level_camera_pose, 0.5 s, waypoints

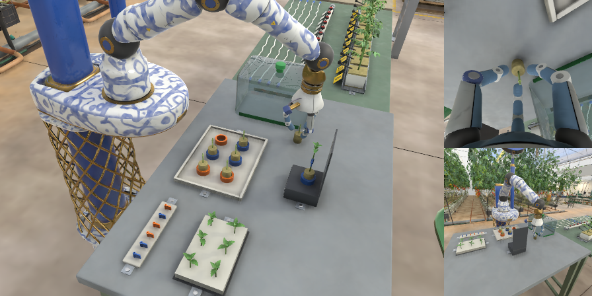R 262 665 884, -1 100 7, -16 -7 98, 37, tips 0 -27 146, 23 13 147, -23 13 147. Base. Camera 719, 2 65 76, 100 -3 0
R566666471499600507484493598037t500500500i500500500m500500500 B500500500

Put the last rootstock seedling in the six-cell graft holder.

R566671471499600507484493598037
